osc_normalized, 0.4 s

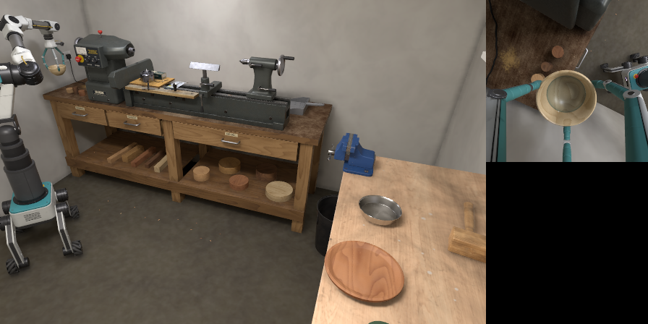R 702 -306 232, 0 0 -100, -66 75 0, 110, tips 0 -63 199, 53 30 200, -52 30 200. Base. Camera -2127 -470 903, 77 -38 -51, -44 -90 1

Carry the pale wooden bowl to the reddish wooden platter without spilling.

[0.000, 0.000, 0.000, 0.000, 0.000, 0.000, -0.09, 0.000, 0.000, 0.000, 0.000, 0.000, 0.000, 0.000, 0.000, 0.000, -0.665, 0.433, 0.000]
